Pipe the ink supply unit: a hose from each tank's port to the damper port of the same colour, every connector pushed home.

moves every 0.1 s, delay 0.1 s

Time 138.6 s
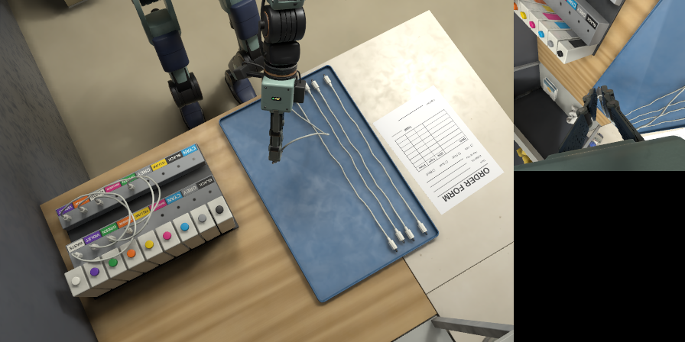C575 R509738326497583444522555580012e507609416

R482508500506514488500
R483507500506513489500
R482508499506514489500
R481509499506514488500
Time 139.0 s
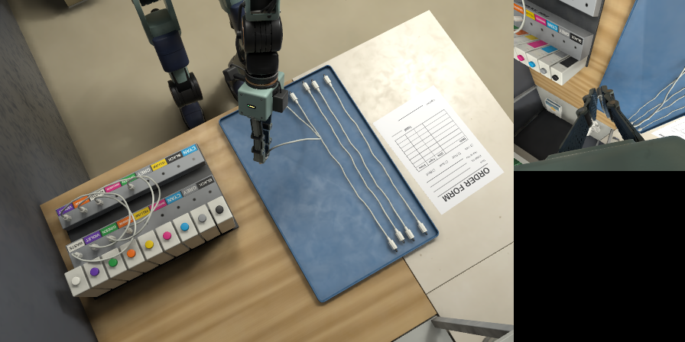C575 R502741326501587450545544578012e497607409

R482510497506513488500
R481511496506514488500
R479513495505514488500
R478514493504514488500
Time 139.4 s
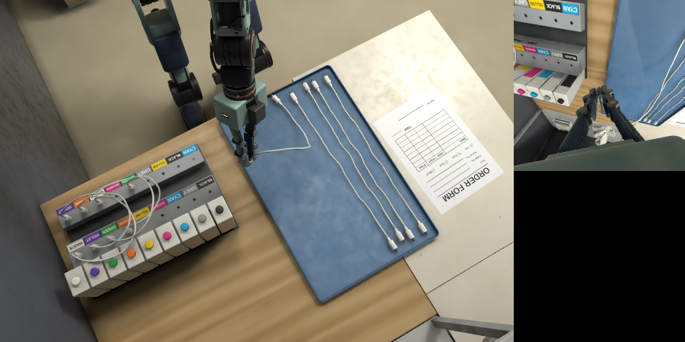C575 R493746325507590458570525567012e477608397

R475518489504514487500
R473520484503513487500
R468519480501512488500
R464517479501510490500
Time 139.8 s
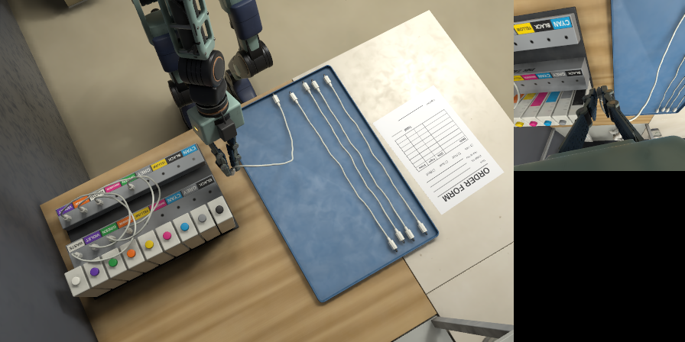C575 R482754320516590460585508551012e453616387

R463511480501506494500
R464504481500502498500
R465500482
R465500482
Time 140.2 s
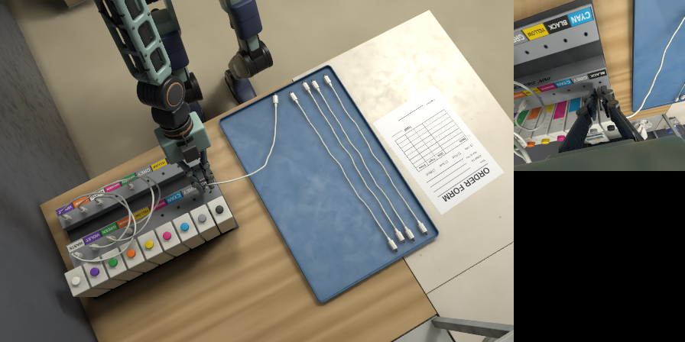C575 R469758312520589460589500545012e440621385

R465500482
R466500482
R467500483
R466500482e487510498
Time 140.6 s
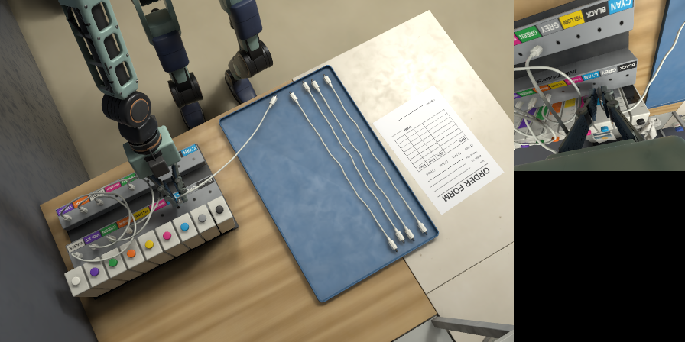C575 R454758304520589460589500545012e432625385

R466500482e489511497
R467500482e489512497
R475500487e491510498
R483500491e494506499
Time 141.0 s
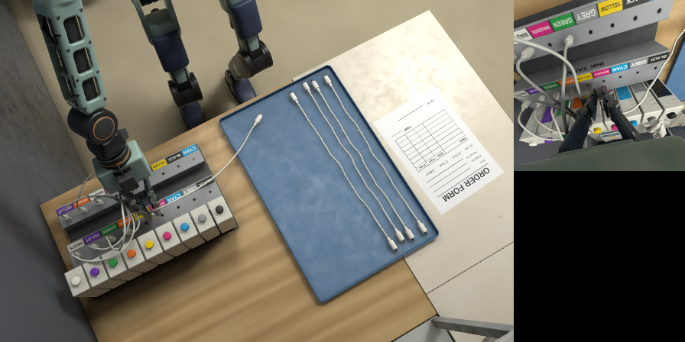C575 R439758297520589460589500545012e427630383

R492500496
R497500499
hold
hold
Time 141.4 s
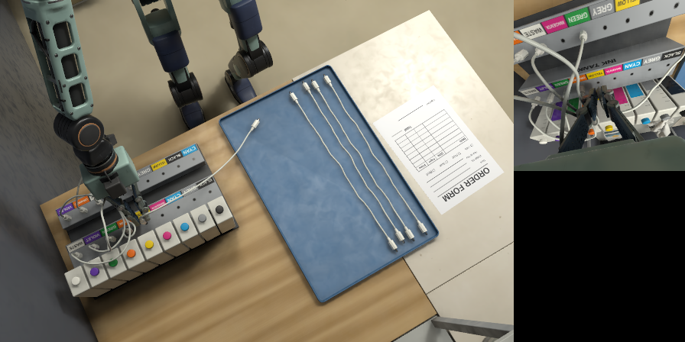C575 R434758294520589459589501545012e425632383

hold
hold
hold
R500505500500500499500
R500509500500500498500
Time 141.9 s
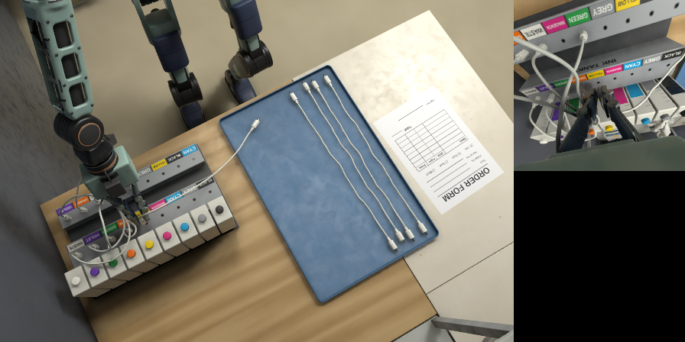C575 R434759294520589459589500545012e424632383

R500511501
R500510501
R501509501
R500511502
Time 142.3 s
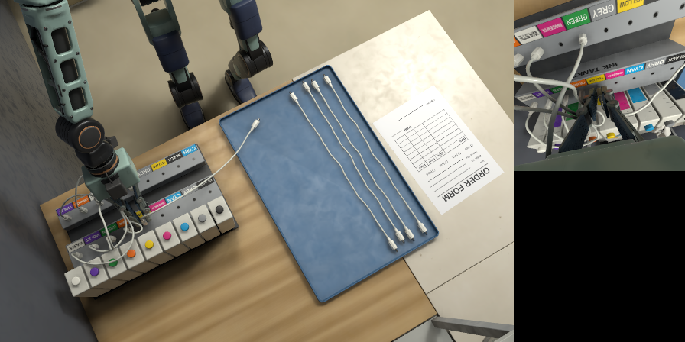C575 R434763295521589459589499545012e422635382

R500516503
R500520503
R501524503
R501524504
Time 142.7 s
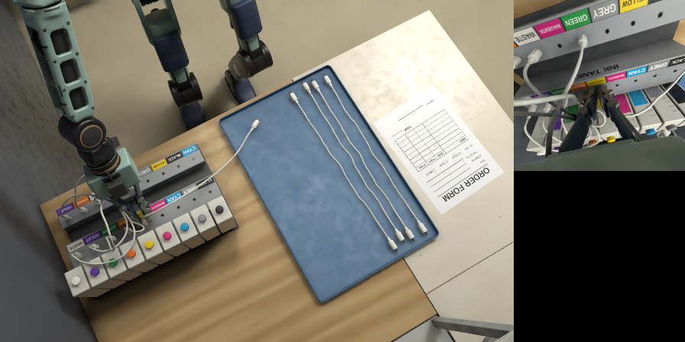C575 R434765295521587457589500545012e420638382

R501524505
R501523504
R501516503
R500509502
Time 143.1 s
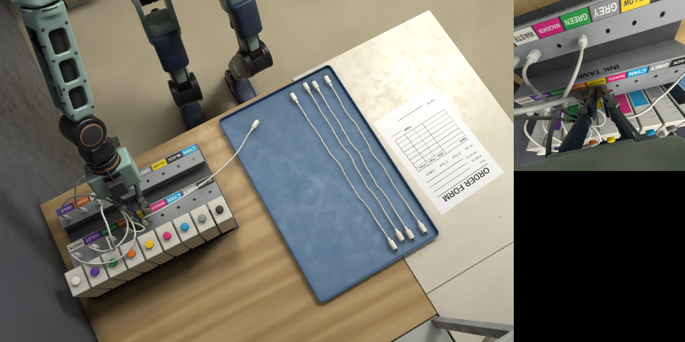C575 R434765295522587456589501545012e419638383

R500502501
R500497500
R500496500
R500496500
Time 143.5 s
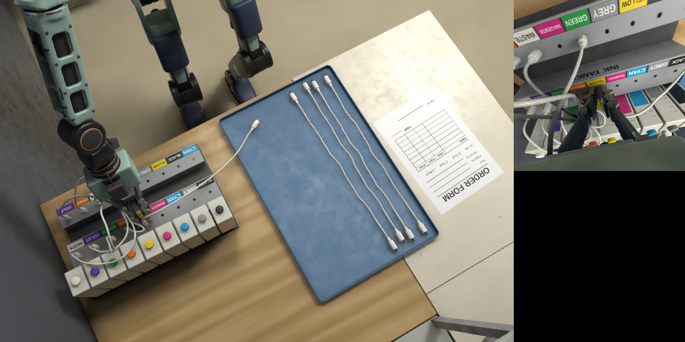C575 R434765295521589460589499545012e422637382

hold
R500496500
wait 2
R500496500500500500510
R500496500500500500509
hold
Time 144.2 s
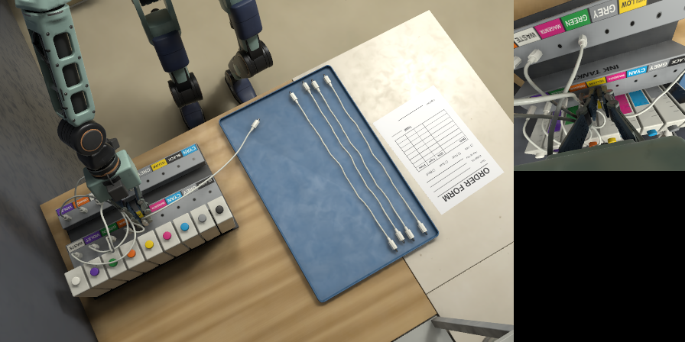C575 R434765295521589460589499545013e423637381

hold
hold
hold
hold
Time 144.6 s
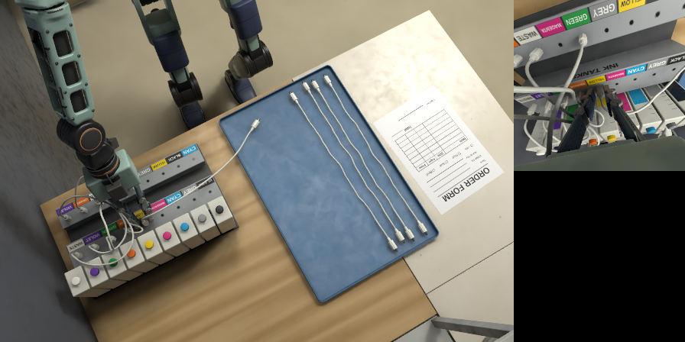C575 R434764294521589460589499545021e423636382

hold
hold
R500501500
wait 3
R498490504
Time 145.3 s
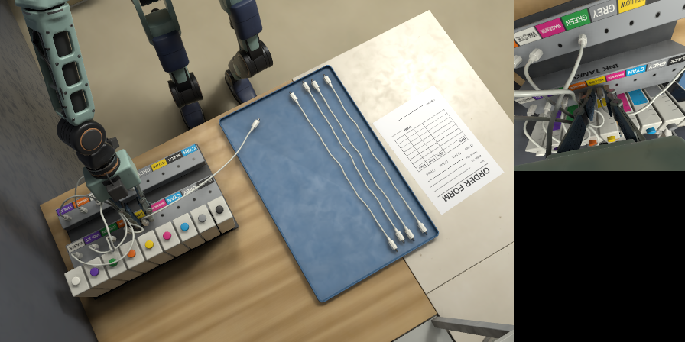C575 R434764295521589460589499545021e423636382

R496478508
R495464514501501499500
R494456519504503498500
R496452522509505496500
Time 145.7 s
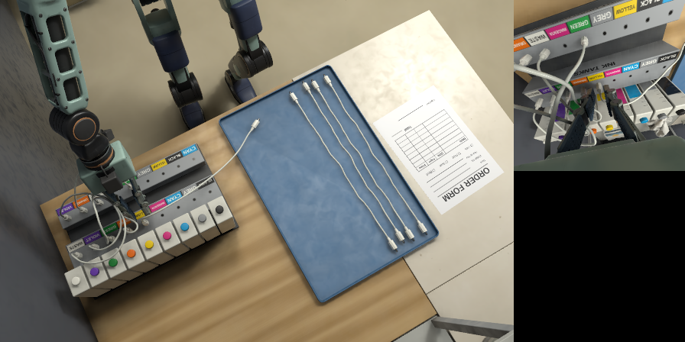C575 R433755298521589460590499544021e423629386

R500454524513507494500
R505461526515509493500
R510470528516510494500
R516480528517510495500
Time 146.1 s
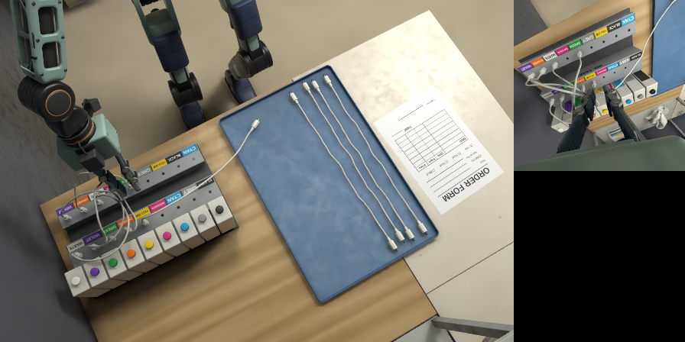C575 R433734310525593474594483531021e433613396

R521487529518509495500
R525495530517509496500
R528501531517509497500
R531505532518509497500
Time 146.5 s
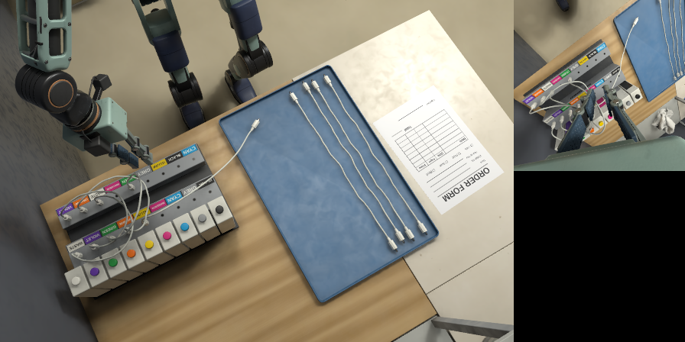C575 R443729323529596493595472512021e440610396

R532508532518509497500
R532510530517509498500
R534512529517508498500
R535515527518508499500
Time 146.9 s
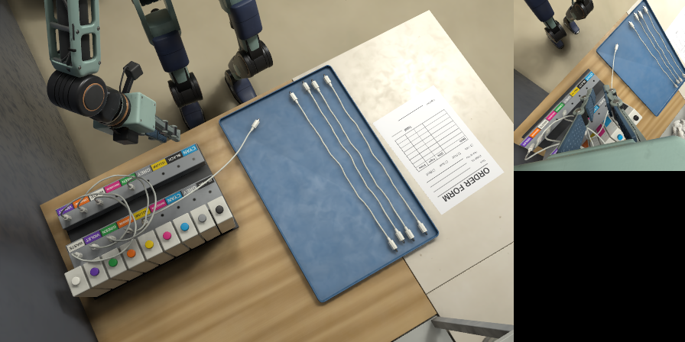C575 R455732334532594511595468493021e445611394

R534518524517509500515
R534520521517509500500
R535523520517508501500
R535525516517508502500
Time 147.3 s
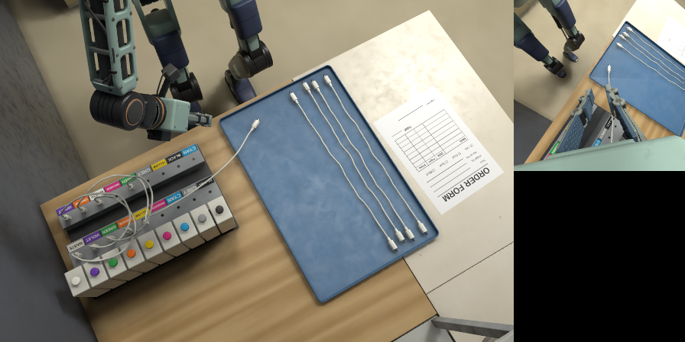C575 R472741346536587533592473470037e452619384

R536528514517508503500
R535530512517508503500
R534531511516508503500
R532533510515508503500
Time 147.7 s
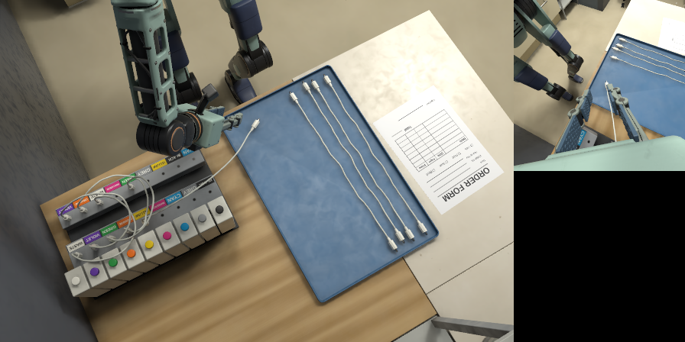C575 R486751352537579549589486456036e458630375

R530535509513507503500
R520537506509504502500
R510535503504502500500
R503528501
